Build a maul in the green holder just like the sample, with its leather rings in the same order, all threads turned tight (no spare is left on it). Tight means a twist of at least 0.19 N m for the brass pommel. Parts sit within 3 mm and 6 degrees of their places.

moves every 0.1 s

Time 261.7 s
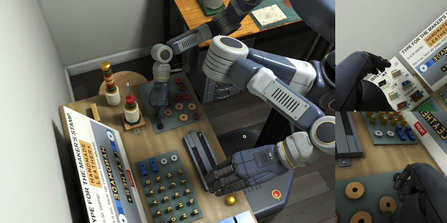C557 R499791440525596491465500406025t516519607i516575607m506544574r490540566l479539560e556742514 L538687330475597495595526519096t515512623i521394624m504394625r487393622l472396602e535657393

hold
R502506501e498499502
R502512500
R501514501
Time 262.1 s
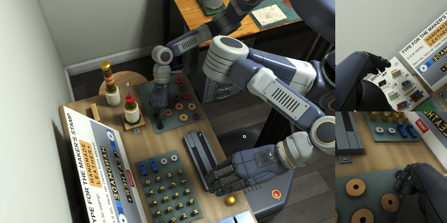C557 R500795440525596490465500406025t516519607i516575607m506544574r490540566l479539560e556742514 L538687330475597495595526519096t515512623i521394624m504394625r487393622l472396602e535657393

R501512500
R502507500
hold
hold
Rt501503500i500496500
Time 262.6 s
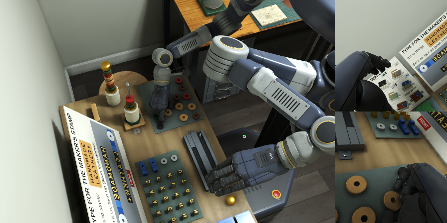C557 R500797440525596490465500406025t516520606i516575607m506544574r490540566l479539560e557742513 L538687330475597495595526519096t515512623i521394624m504394625r487393622l472396602e535657393

Rt501504500i500495500
hold
Ri501495500
R501500500i500495500
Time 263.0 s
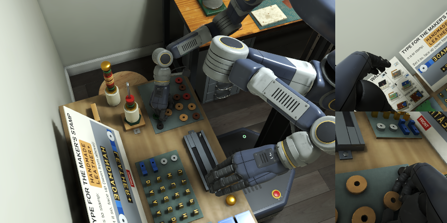C557 R500797440525596491465500406018t517523606i517569608m506544574r490540566l479539560e557742513 L538687330475597495595526519096t515512623i521394624m504394625r487393622l472396602e535657393

Rt501503500i501495500
Rt500501500i500499499
Rt500504499i500497498m500500498r500501498l500501498
Rt500507498i501494497m500500497r500500497l501500497
Rm500500497r500500497l501500497
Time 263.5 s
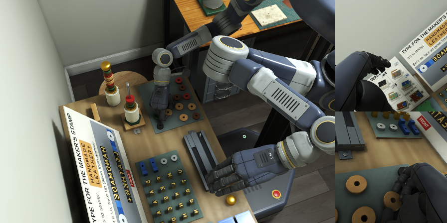C557 R500797440525596491465500406017t517524606i517568607m507544572r490540564l479539558e557742513 L538687330475597495595526519096t515512623i521394624m504394625r487393622l472396602e535657393

Rt500507498i501491497m500500497r500500497l501500497
Rm500500497r500500497
Rm500500497r500500497l500500498
Rm500500497r500500497l500500498
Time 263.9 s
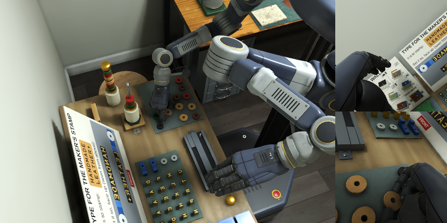C557 R500797440525596490465500406016t517524606i517568608m507544568r490540561l479539555e557742513 L538687330475597495595526519096t515512623i521394624m504394625r487393622l472396602e535657393

hold
R501499500m500500497r500501497l500501498
R500494500
R499486500500501500500t500506498i502492497m500500497l500501498
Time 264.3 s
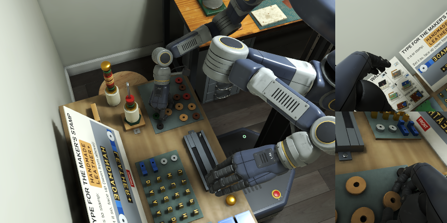C557 R499795440525596491464500407016t517524607i517568608m507544565r491541557l479540552e557742513 L538687330475597495595526519096t515512623i521394624m504394625r487393622l472396602e535657393

R495477501500507500500t500503499i501495498m500501498r499501499
R490470501500513500500m500501499r499502499l500501499
R487466501499516500500m500500501r499502500l500501500
R485464501500518500500t499502499l500500501
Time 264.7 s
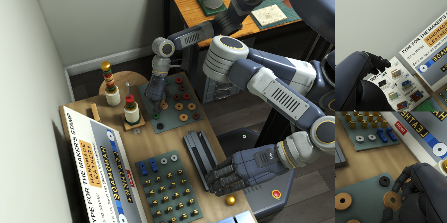C557 R494782440523596485447500415017t517524607i517568608m507545564r490542557l478542551e558742514 L538687330475597495595526519096t515512623i521394624m504394625r487393622l472396602e535657393

R485464501500519500500r500500501
R485464501500518500500m500500501
R485464501500518500500t500503498e488497503
R484464501500519500500t500502499
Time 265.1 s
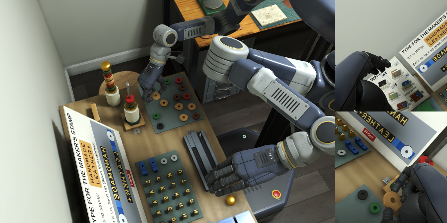C557 R487766440518596479425500434017t517524607i517568608m507545565r490542558l478541552e556742514 L538687330475597495595526519096t515512623i521394624m504394625r487393622l472396602e535657393

R485464502500519500500
R485463501500518500500t500503499
R485463501500518500500m500500499
R485464501500519500500
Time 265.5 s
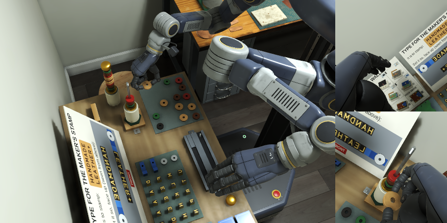C557 R479750441512596475410500457017t517524607i517568608m507545565r490542558l478541552e547739514 L538687330475597495595526519096t515512623i521394624m504394625r487393622l472396602e535657393

R485465501500519500500t499502499
R485465500500518500500t500503498e465483501
R485466499500518500500t500504498i501494498r500501499e463480499
R484469495500517500500t500505498i501493497m500500499l500501499
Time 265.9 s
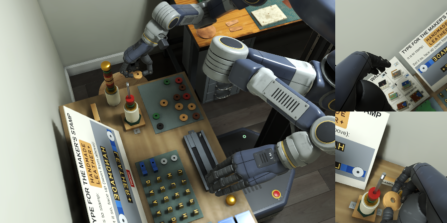C557 R472736440505596473401500484016t517525606i517568608m507545564r490543557l478541552e532733514 L538687330475597495595526519096t515512623i521394624m504394625r487393622l472396602e535657393

R483479485500511500500i501492497
R483490477t499503499i501494498r500500499
R487500480500501500500t499502499i501495498
R493506487m500500501r500500501l501499501
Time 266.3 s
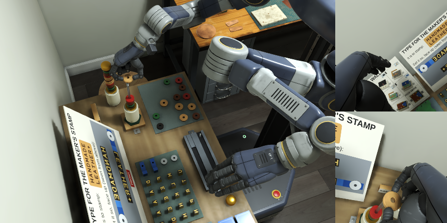C557 R465733432503596473400501491017t517525607i517568608m507545563r490543556l478542551e521727508 L538687330475597495595526519096t515512623i521394624m504394625r487393622l472396602e535657393

R498505494
hold
R501500501500500501500m500500501
hold
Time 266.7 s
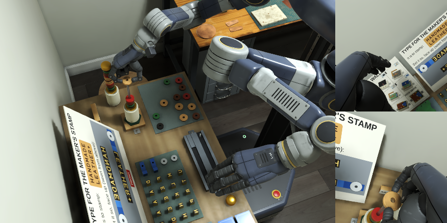C557 R465734431503596473400500491017t517525607i517568608m507545564r490543558l478541552e521727507 L538687330475597495595526519096t515512623i521394624m504394625r487393622l472396602e535657393

hold
R501501499
R501502498
R502505499
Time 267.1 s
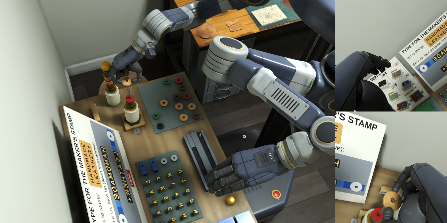C557 R464734431503596473400500491017t517525607i517568608m507545565r490543558l478541552e521727507 L538687330475597495595526519096t515512623i521394624m504394625r487393622l472396602e535657393

R502510500499500500500
R501517500496500500500e515510503
R501524501493500500500e522515504
R501532501493500500500
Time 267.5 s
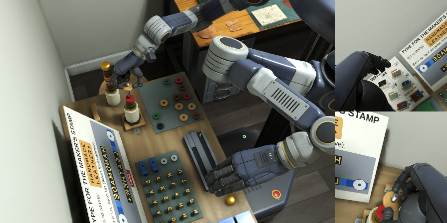C557 R465743431503594466400500490017t517525607i517568608m507545565r490543558l478541552e527732508 L538687330475597495595526519096t515512623i521394624m504394625r487393622l472396602e535657393

R501537501495500500500
R502533500
R501525500i501496499
R501514500t500501500i500499500
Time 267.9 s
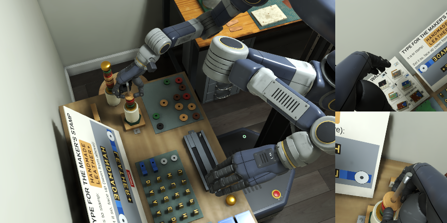C557 R465757430503593463400500490017t517525607i518568608m507545565r490543558l478541552e538739507 L538687330475597495595526519096t515512623i521394624m504394625r487393622l472396602e535657393

Rt500499500i500501500
Rt500497500i500502500
Rt500496501i500503500
R501500500t499495501i499504500
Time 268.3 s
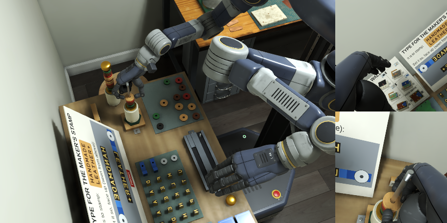C557 R465757430503593463400500490021t517521607i517571608m507545565r490543558l478541552e539739506 L538687330475597495595526519096t515512623i521394624m504394625r487393622l472396602e535657393

Rt499497499i499505499m500499504r500500502l500499503
Rt500498499i499503499m500500506r500498506l500499504
Rm500499507l500499502
Rm500500505r500500503l500500502
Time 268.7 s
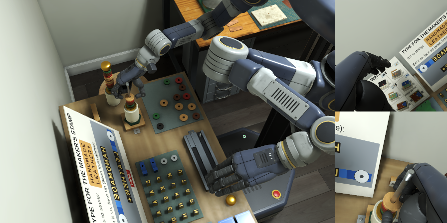C557 R465757430503593463400500490026t516518606i516575608m507544572r490541563l478540555e539739506 L538687330475597495595526519096t515512623i521394624m504394625r487393622l472396602e535657393

Rm500500503r500500502
Rr500500502
Rm500500501l500500502
hold
Rr500499501
R501498502l501500501
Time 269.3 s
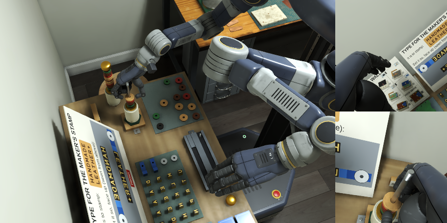C557 R465757430503593463400500490026t517518606i516575607m507544574r490540566l478540558e539739506 L538687330475597495595526519096t515512623i521394624m504394625r487393622l472396602e535657393

R502491508500498500500
R503483515500495500500e496493512
R505474522501490500500l500499501
R507470525501484501500
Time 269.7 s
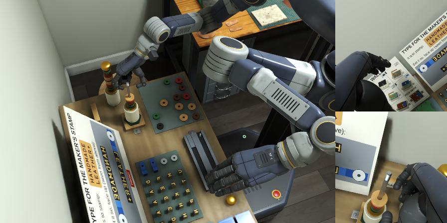C557 R466749438507593465402500479026t517518606i516575607m507544574r490540566l479539559e538737511 L538687330475597495595526519096t515512623i521394624m504394625r487393622l472396602e535657393

R510476523501482501500
R513489519501481501500
R516507513501481501500
R518523509502482501500
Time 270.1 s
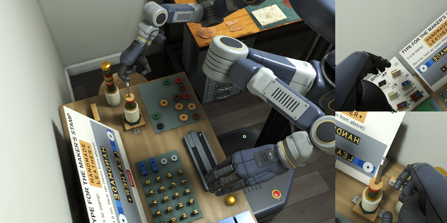C557 R472747446514594470412498453026t517518606i516575607m507544574r490540566l478539560e540735518 L538687330475597495595526519096t515512623i521394624m504394625r487393622l472396602e535657393

R520533506502482501500e521507502
R521537504501482501500e521507501
R522538504501482501500e519508498
R522538504502481501500e517507496
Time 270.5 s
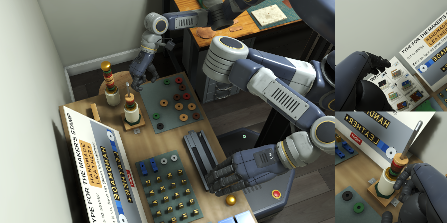C557 R481764448520595476428498431026t517518606i516575607m507544574r490540566l478539560e550739518 L538687330475597495595526519096t515512623i521394624m504394625r487393622l472396602e535658393

R522539504502481501500e513505496
R521539503501482501500
R521538503501482501500
R521537504502482501500
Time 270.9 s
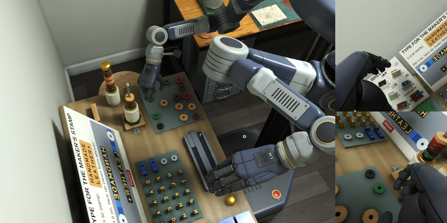C557 R490781450524596484450499413026t517518606i516575607m507544574r490540566l478539560e556741516 L538687330475597495595526519096t515512623i521394624m504394625r487393622l472396602e535657393

R520534504502483501500
R517528503501486501500
R510516502501492501500
hold
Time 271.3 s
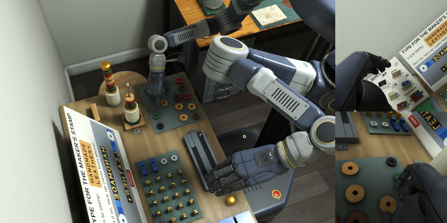C557 R495791451525596490465500406026t517518606i516575607m507544574r490540566l478539560e558742515 L538687330475597495595526519096t515512623i521394624m504394625r487393622l472396602e535657393

R501500500
hold
R501500500
R501505500
R501511500
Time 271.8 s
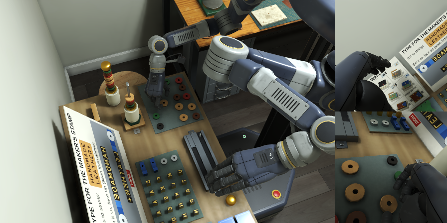C557 R495793451525596490465500406026t517518606i516575607m507544574r490540566l478539560e558742515 L538687330475597495595526519096t515512623i521394624m504394625r487393622l472396602e535657393

R501513500
R501512500
hold
R501501500500500500500
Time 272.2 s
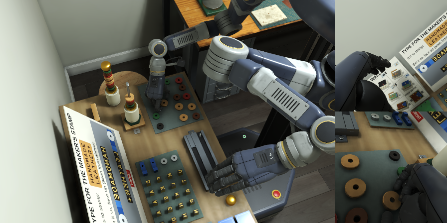C557 R495797451525596490465500406026t517518606i516575607m507544574r490540566l478539560e558742514 L538687330475597495595526519096t515512623i521394624m504394625r487393622l472396602e535657393

Rt500504500i500496500
Rt500505500i500495500
hold
Ri501495500
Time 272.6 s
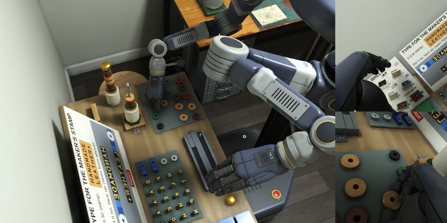C557 R495797452526596490465500406019t517522606i517570607m507544574r490540566l478539560e558742514 L538687330475597495595526519096t515512623i521394624m504394625r487393622l472396602e535657393

Ri501495500
Ri501495500
Ri500499499
Rt500504499i500497498m500500498r500500498l501501498
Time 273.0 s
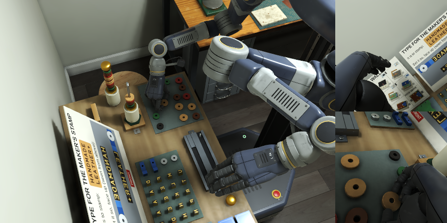C557 R495797451526596491465500406018t517523607i517568608m507544574r490540566l478539560e558742514 L538687330475597495595526519096t515512623i521394624m504394625r487393622l472396602e535657393

Rt500507498i501494497m500500497r500500497
Rm500500497r500500497l501500497
Rt500508498i501492498m500500497r500500497l500500498
Rt500505498i501494498m500500497r500500497l500500498
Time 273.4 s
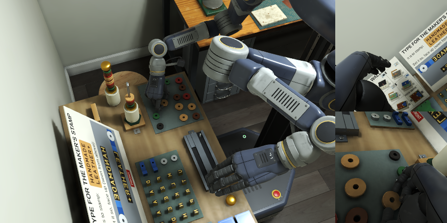C557 R495797452526596490465500406016t517524606i517568608m507544570r490540562l479540556e558742514 L538687330475597495595526519096t515512623i521394624m504394625r487393622l472396602e535657393

Rt500503499i500496499m500500497r500500497l500500498
Rm500500497r500500497l500501498
Rt500502499m500500497r500501498l500501498
R502499500l500501498e498498503
R501494499m500501498r500501499
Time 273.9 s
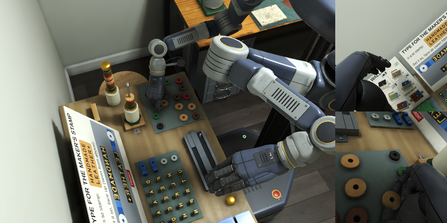C557 R495797451526596490465500406016t517524606i517568608m507544566r490541559l478541553e558742514 L538687330475597495595526519096t515512623i521394624m504394625r487393622l472396602e535657393

R499486499500501500500
R496477497500507500500
R493470496500513500500
R491466494500517500500
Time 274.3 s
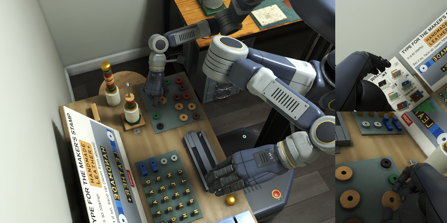C557 R493788450525596488456500410017t517524607i517568608m507545565r490541558l478541553e559742514 L538687330475597495595526519096t515512623i521394624m504394625r487393622l472396602e535657393

R490464493500518500500
R489464492500519500500t500503499i501495498r499501499
R489464492500519500500i501494498e495500500
R489464492500518500500t500502499i501495498
